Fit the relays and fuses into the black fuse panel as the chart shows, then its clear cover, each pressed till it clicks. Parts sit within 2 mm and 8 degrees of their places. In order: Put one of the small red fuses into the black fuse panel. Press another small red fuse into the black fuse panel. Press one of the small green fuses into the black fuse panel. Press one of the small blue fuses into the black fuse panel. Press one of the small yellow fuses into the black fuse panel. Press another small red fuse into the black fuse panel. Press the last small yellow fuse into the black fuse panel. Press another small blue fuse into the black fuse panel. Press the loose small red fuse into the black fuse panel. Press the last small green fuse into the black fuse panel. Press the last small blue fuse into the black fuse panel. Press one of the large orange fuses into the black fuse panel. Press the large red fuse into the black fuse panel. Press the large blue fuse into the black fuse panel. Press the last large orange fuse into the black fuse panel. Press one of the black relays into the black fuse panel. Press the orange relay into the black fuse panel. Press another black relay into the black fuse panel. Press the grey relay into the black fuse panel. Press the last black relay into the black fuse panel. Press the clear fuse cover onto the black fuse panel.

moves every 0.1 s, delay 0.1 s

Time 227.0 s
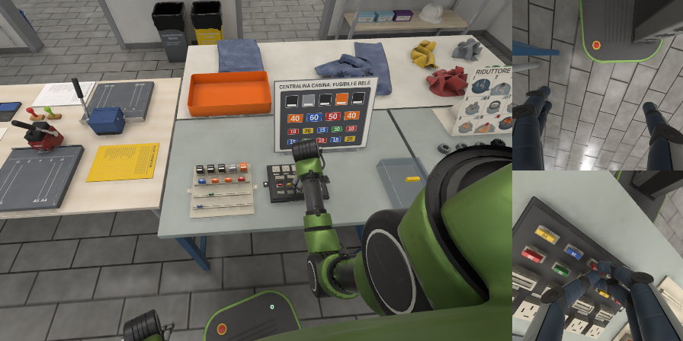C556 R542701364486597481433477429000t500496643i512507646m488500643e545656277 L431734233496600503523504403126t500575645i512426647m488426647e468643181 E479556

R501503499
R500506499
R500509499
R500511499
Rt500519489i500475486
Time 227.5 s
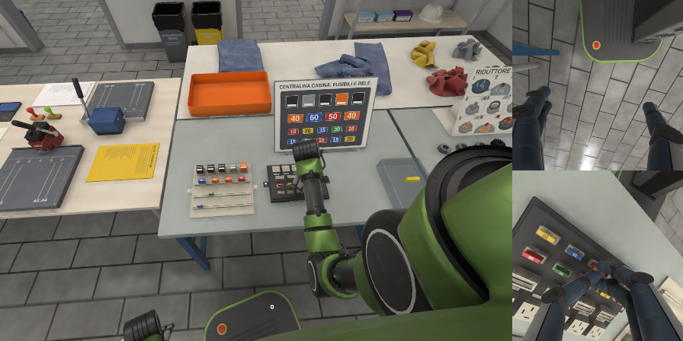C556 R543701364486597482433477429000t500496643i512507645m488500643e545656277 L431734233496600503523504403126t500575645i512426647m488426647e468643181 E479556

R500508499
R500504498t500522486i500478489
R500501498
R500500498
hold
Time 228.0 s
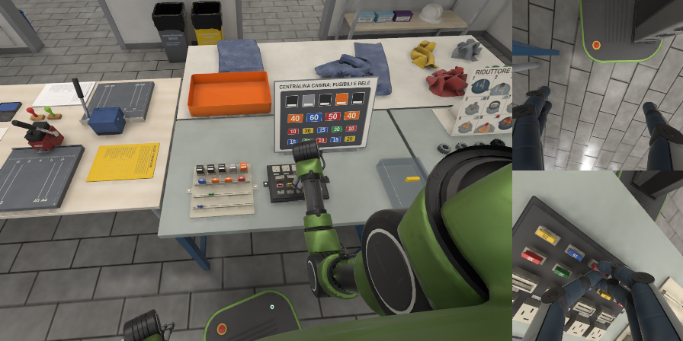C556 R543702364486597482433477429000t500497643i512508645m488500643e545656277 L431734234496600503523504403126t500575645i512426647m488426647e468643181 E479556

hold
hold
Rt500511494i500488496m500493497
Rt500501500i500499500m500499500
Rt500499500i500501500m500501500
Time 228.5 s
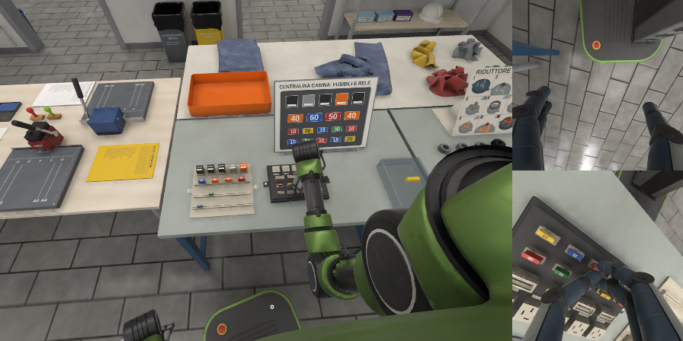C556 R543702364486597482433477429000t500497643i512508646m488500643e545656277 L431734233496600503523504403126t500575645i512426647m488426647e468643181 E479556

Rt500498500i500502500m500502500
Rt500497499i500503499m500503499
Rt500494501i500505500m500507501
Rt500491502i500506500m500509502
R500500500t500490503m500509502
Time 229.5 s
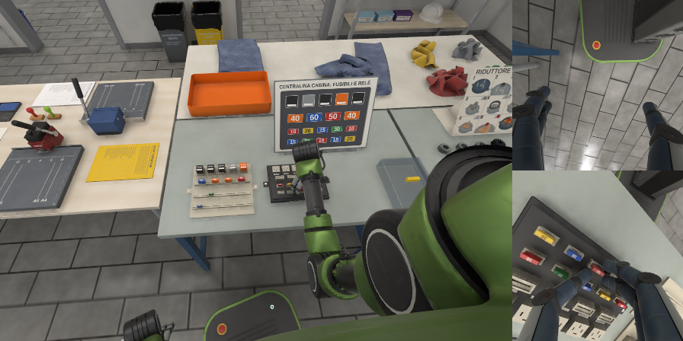C556 R543702364486597481433477429014t500483645i512515646m488514646e545656277 L431734233496600503523504403126t500575645i512426647m488426647e468643181 E479556

R500498500
R500497499503499500500
R500496499508498500500t500500501
R500494498510497500500
R499492499
R499492499t500501500
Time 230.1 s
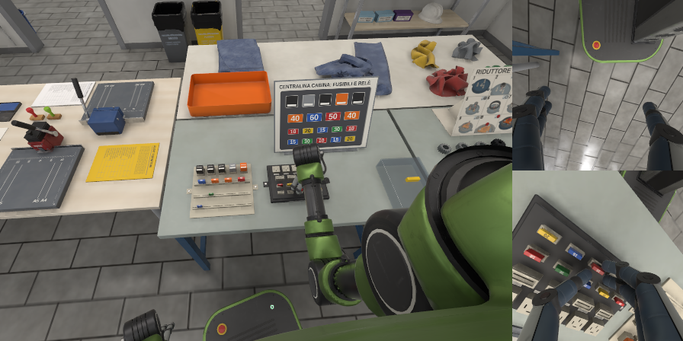C556 R543701364487598489435483426014t500483646i512514646m488514646e546657273 L431734233496600503523504403126t500575645i512426647m488426647e468643181 E479556

R500494499
Rt500501499
R500498499
hold
hold
Rt500504500i500496500m500497500
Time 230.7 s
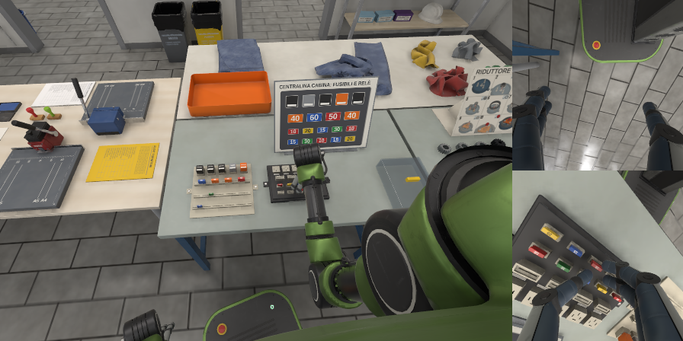C556 R543699364487599490435484426013t500485645i512514646m488514646e546657272 L431734233496600503523504403126t500575645i512426647m488426647e468643181 E479556

Rt500505500m500496500
Ri500495500
Rt500505500i500495500m500496500
Rt500505500i500495500m500496500
Rt500505500i500495500m500496500
Ri500496500m500496500
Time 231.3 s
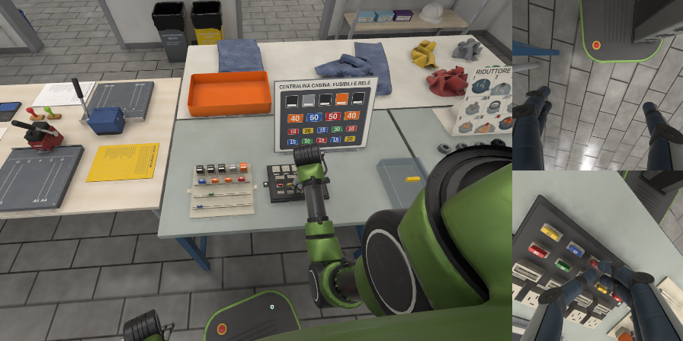C556 R542699364487599490435484426000t500491645i512508647m488509646e546657272 L431734233496600503523504403126t500575645i512426647m488426647e468643181 E479556

R500502499t500503499i500498499m500498499
R500504499t500512494i500491496m500491496
R500506499t500517490i500486493m500487494
R500506499t500512494i500490496m500491496
R500508499t500510495m500493497
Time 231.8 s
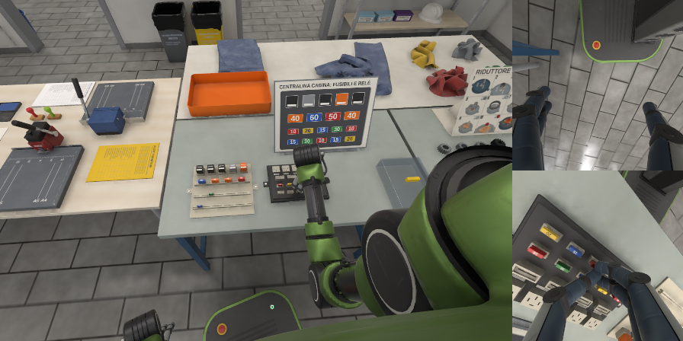C556 R543699364487599490435484426000t500497644i512505646m488504645e546657272 L431734233496600503523504403126t500575645i512426647m488426647e468643181 E479556

R500509499t500511495m500493497
R500510499t500511494i500489495
R500511498t500512494i500488495m500492496
hold
Rt500513493i500486494m500490495
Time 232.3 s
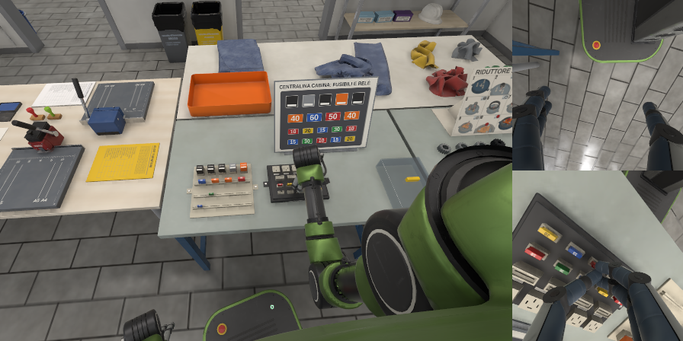C556 R543701364487599490435484426000t500498643i512506646m488503645e546657272 L431734234496600503523504403126t500575645i512426647m488426647e468643181 E479556

hold
Rt500515492i500485493m500489495
hold
Rt500516491i500484492m500488494
R500506498t500513492i500486493m500491495
R500503498t500503497i500495497m500499498
R500500498t500491501i500505500m500509501
R500499499t500487503i500509501m500512502
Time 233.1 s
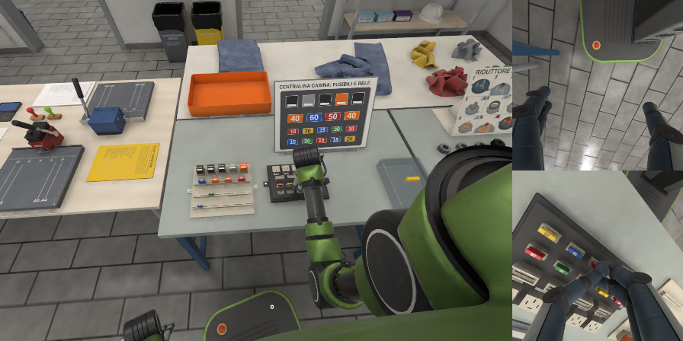C556 R543701364487599490435484426000t500497643i512506646m488503645e546657272 L431734234496600503523504403126t500575645i512426647m488426647e468643181 E479556

R500495499t500486503i500510501m500510502
R500490499t500489502i500507501
R499485499t500497501i500503501
R497482499
R489483499t500502500i500499500
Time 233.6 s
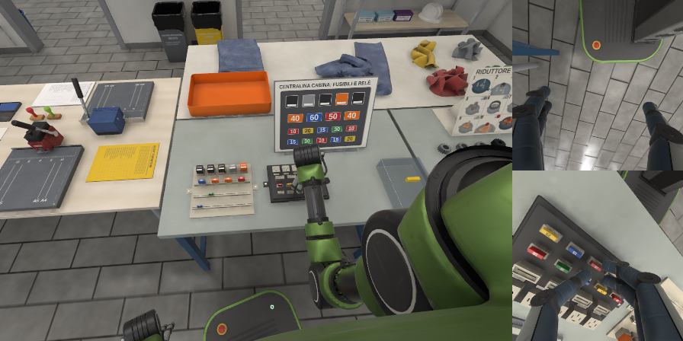C556 R542699363487599490435484426015t500483645i512515646m488514646e546657271 L431734233496600503523504403126t500575645i512426647m488426647e468643181 E479556

R477486500
R463492499
R450496499
R441498498
R436499498
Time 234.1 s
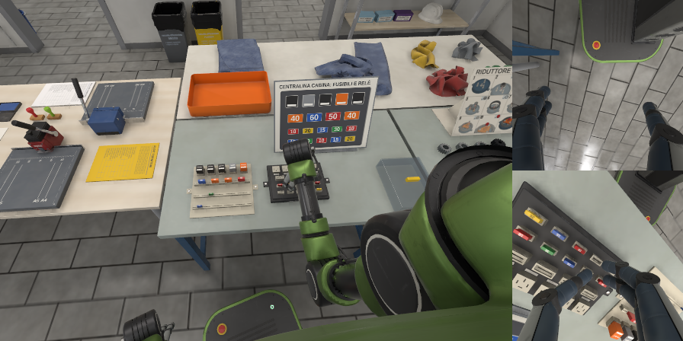C556 R532694363487599490435484426013t500484646i512514647m488514646e544657274 L431734233496600503523504403126t500575645i512426647m488426647e468643181 E479556

R434500498
R433500498
R432499498
R432499498
R432499498
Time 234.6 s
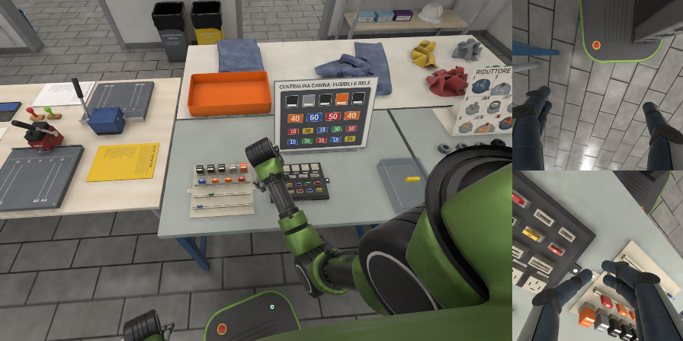C556 R508694363487599490435484426013t500484646i512514647m488514646e538655280 L431734233496600503523504403126t500575645i512426647m488426647e468643181 E479556

R433500497
R433499497
R433499497
R433500498
R434501498
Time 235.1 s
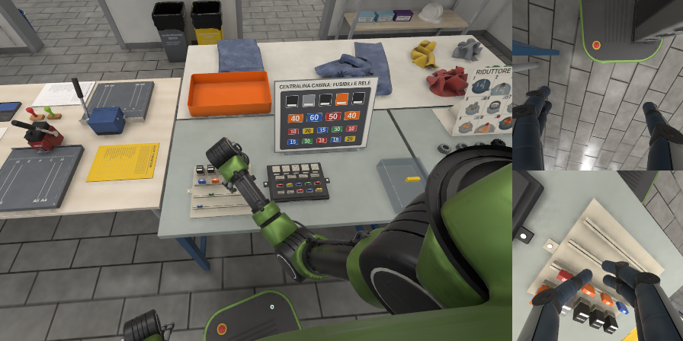C556 R478694363487599490435484426013t500484646i512514647m488514646e526651289 L431734233496600503523504403126t500575645i512426647m488426647e468643181 E479556

R443508498
R457519498
R474527498
R488528499501500501500
R496523499
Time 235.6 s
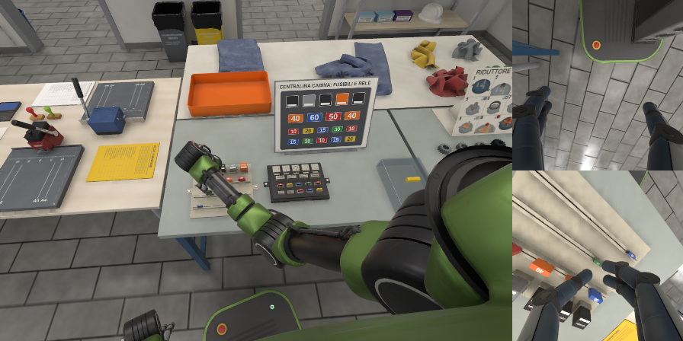C556 R456699362488599490435484426013t500484646i512514647m488514646e514645295 L431734233496600503523504403126t500575645i512426647m488426647e469643181 E479556

R500516500
R500509499
hold
hold
hold
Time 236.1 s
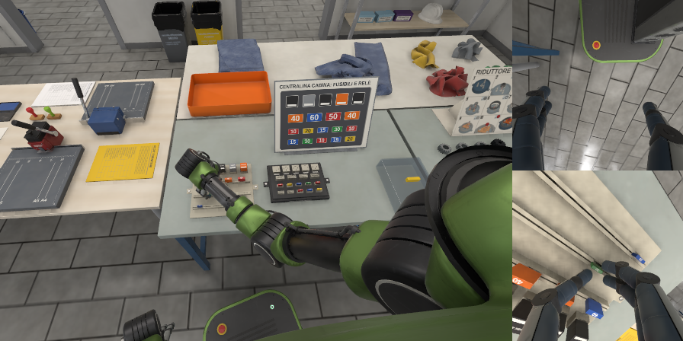C556 R455706362487599491435484426013t500484646i512514647m488514646e513645295 L431734233496600503523504403126t500575645i512426647m488426647e469642181 E479556

hold
hold
R502499500
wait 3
Rt500505500i500496500m500496500
Ri500495500
Rt500505500i500495500m500495500
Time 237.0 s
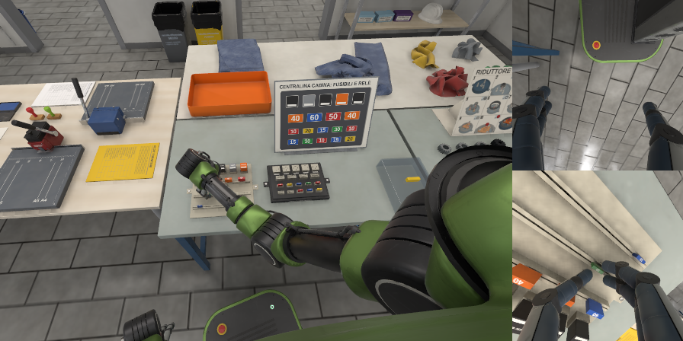C556 R455706362487599491435484426012t500485646i512514647m488514646e513645295 L431734233496600503523504403126t500575645i512426647m488426647e469643181 E479556

Rt500506500i500495500m500495500
Rt500505500i500495500m500495500
Rt500505500i500495500m500495500
Rt500503498i500497498m500499499
Rt500508495i500493496m500495497
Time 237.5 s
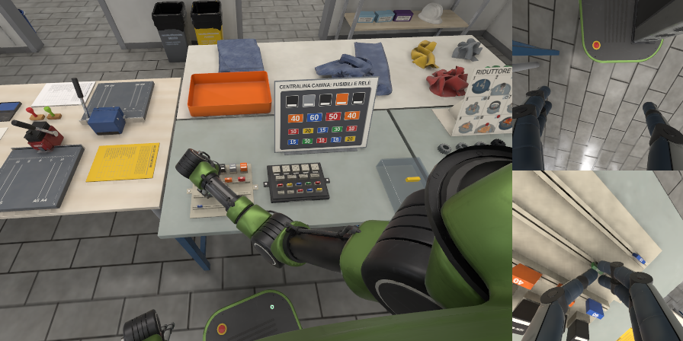C556 R455706362487599491435484426000t500492646i512508648m488507647e513645295 L431734233496600503523504403126t500575645i512426647m488426647e469643181 E479556

Rt500514492i500488493m500492495
Rt500514493i500487494m500491496
R501499499
R501495499t500511494i500486494
R501490499
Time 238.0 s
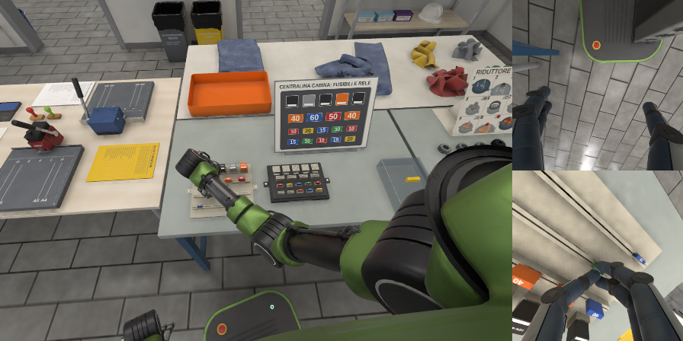C556 R455706362487599491435484426000t500495644i512508646m488502644e513645295 L431734233496600503523504403126t500575645i512426647m488426647e469643181 E479556

R502481499
R504475499
R515471500499500500500
R528472500498501500500
R544480500
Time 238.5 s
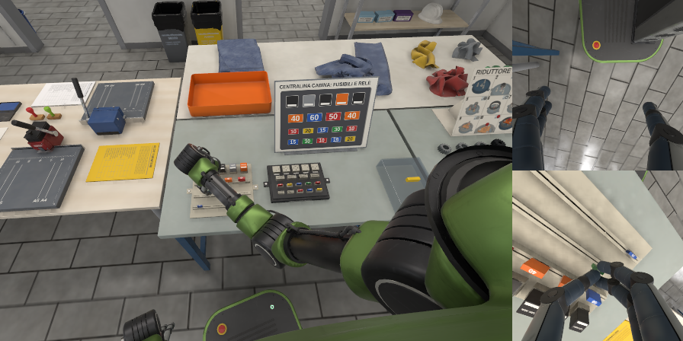C556 R456699362487599491435484426000t500495644i512508646m488502644e514645294 L431734233496600503523504403126t500575645i512426647m488426647e469643181 E479556

R555489500498501500500
R563497500498501500500
R566499500498501500500
R566500501498501500500
R566500501498500500500
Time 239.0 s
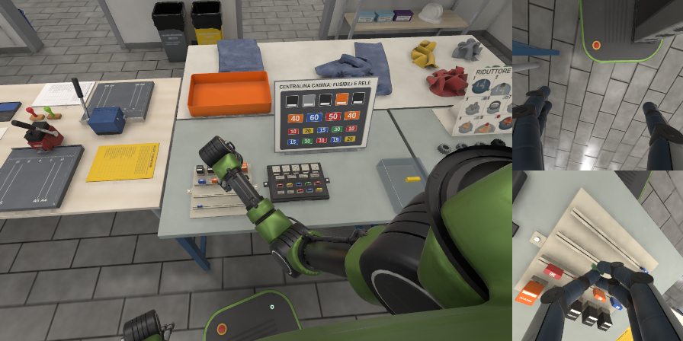C556 R477694362486598488434482427000t500495644i512508646m488502644e526651289 L431734233496600503523504403126t500575645i512426647m488426647e469643181 E479556

R566500500497500499500
R566499500
R566499500498501499500
R565499500498501500500
R565500500498501500500
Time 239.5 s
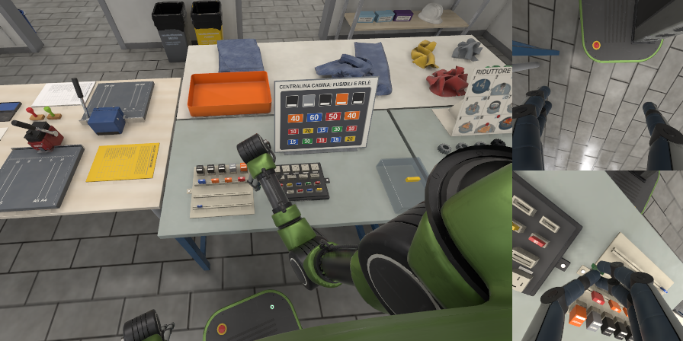C556 R504694363486598485434479428000t500495644i512508646m488502644e537655283 L431734233496600503523504403126t500575645i512426647m488426647e468643181 E479556

R563500500498501500500t500510495i500485493
R557502500498501499500
R548505500
R533511499
R520516499
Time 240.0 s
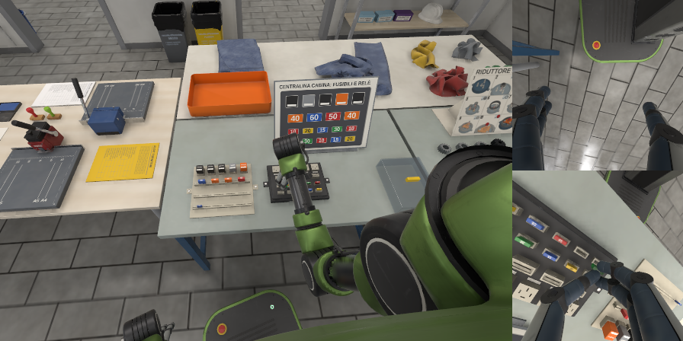C556 R529694363485597482433477430000t500495644i512508646m488502644e543656279 L431734233496600503523504403126t500575645i512426647m488426647e468643181 E479556

R509515499
R504511499500500500500
hold
hold
hold
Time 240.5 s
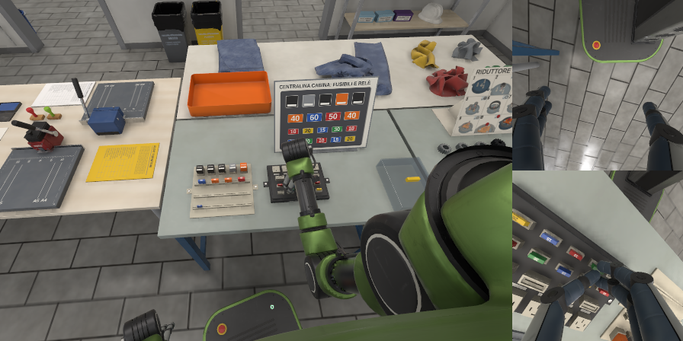C556 R534699363486597482433477430000t500495644i512508646m488502644e544656277 L431734233496600503523504403126t500575645i512426647m488426647e468643181 E479556

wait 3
R499500500
hold
hold
R499499499
hold
hold
Rt500510496i500484492
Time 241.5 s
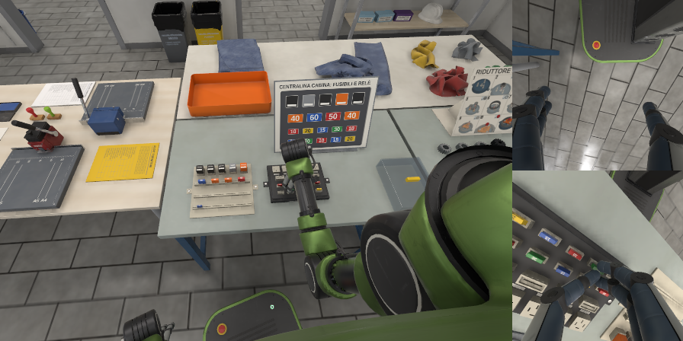C556 R534700363486597482433477430000t500495644i512508646m488502644e544656277 L431734233496600503523504403126t500575645i512426647m488426647e468643181 E479556

Rt500517491i500479488m500489494
R500500500t500521488i500476486m500486492
R500501500t500522487i500476486m500486492
R499502500i500475486
R499503499
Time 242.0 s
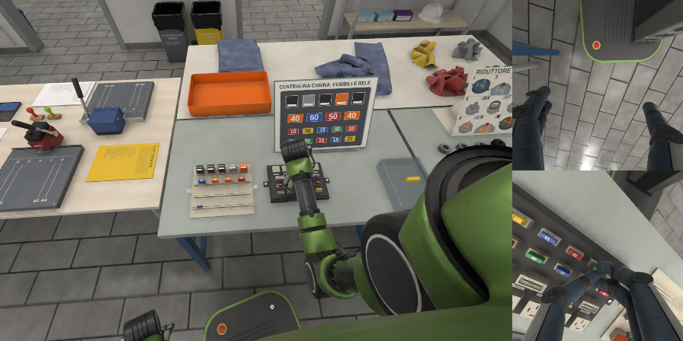C556 R534700363486597482433477430000t500496644i512507646m488500643e544656277 L431734233496600503523504403126t500575645i512426647m488426647e468643181 E479556

R499503499
R499503499
R499502499
R499502500
hold
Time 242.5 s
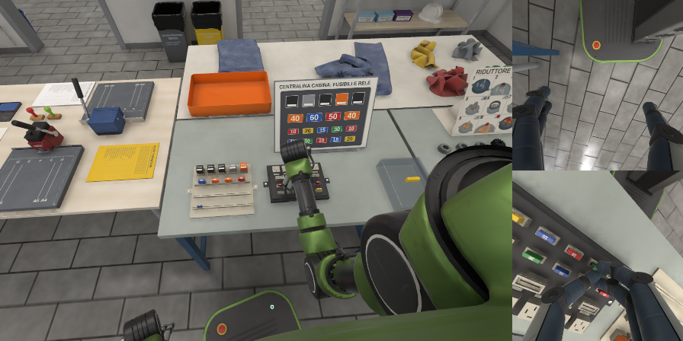C556 R533701363486597482433477430000t500496643i512507646m488500643e544656277 L431734233496600503523504403126t500575645i512426647m488426647e468643181 E479556

R501501500
hold
R502503499
R501505499
R500508499
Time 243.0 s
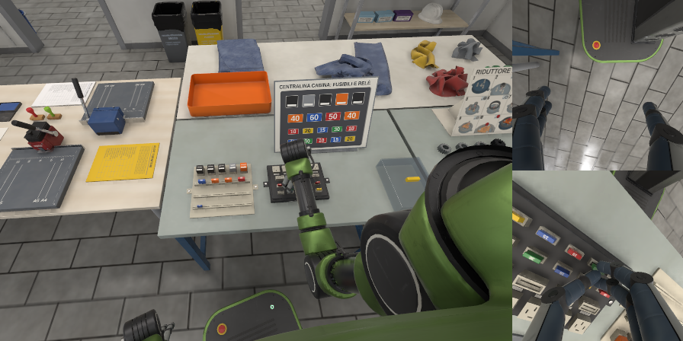C556 R533701363486597482433477430000t500496643i512507646m488500643e544656277 L431734233496600503523504403126t500575645i512426647m488426647e468643181 E479556

R500510499t500520489i500474485
R499511499
hold
R499506498t500522485i500478489
R500503498
